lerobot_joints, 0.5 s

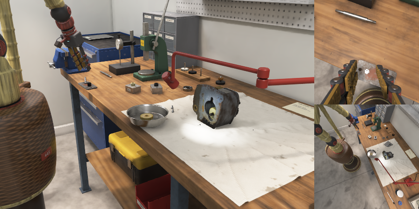R joints -84 -7 40 111 -19 16 31, 111 503 98, 13 35 -93, 94 -34 0, 39. Torso joints 250. Camera 811 -800 464, -23 90 -37, 97 25 0
{"j1.pos": -83.6, "j2.pos": -7.4, "j3.pos": 40.3, "j4.pos": 111.0, "j5.pos": -18.9, "j6.pos": 15.6, "j7.pos": 30.6, "grip.pos": 29, "t1.pos": 249.8}

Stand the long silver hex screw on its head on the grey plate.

{"j1.pos": -83.7, "j2.pos": -8.9, "j3.pos": 36.4, "j4.pos": 111.8, "j5.pos": -14.5, "j6.pos": 20.0, "j7.pos": 26.1, "grip.pos": 60, "t1.pos": 249.7}
